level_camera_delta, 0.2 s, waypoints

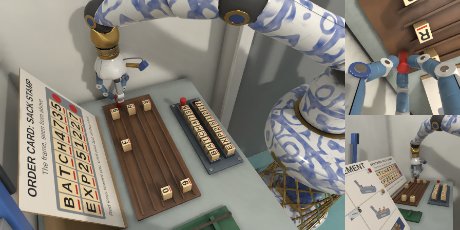R -164 511 557, 0 100 1, -53 1 -85, 16, tips 0 -14 147, 14 8 147, -15 8 147. Base. Camera 568, 1 73 68, 100 -1 0

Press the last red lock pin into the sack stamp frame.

R500500500500500500485t500513492i484491489m517490489 B500500500
